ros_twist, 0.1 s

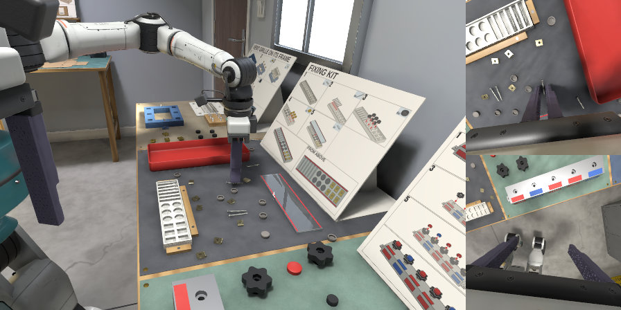R 342 -150 213, 0 0 -100, 0 -100 0, 128. L 475 361 26, 0 0 -100, -21 98 0, 13. Base. Camera 567 -304 412, -13 89 -44, 99 16 3

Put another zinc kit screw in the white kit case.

right_twist: {linear: {x: 0.000, y: 0.000, z: 0.000}, angular: {x: 0.00, y: 0.00, z: 0.00}}
right_gripper: {position: 0.128}
left_twist: {linear: {x: 0.002, y: -0.001, z: -0.035}, angular: {x: 0.00, y: 0.00, z: 0.00}}
left_gripper: {position: 0.013}
cmd_vel: {linear: {x: 0.000, y: 0.000}, angular: {z: 0.00}}
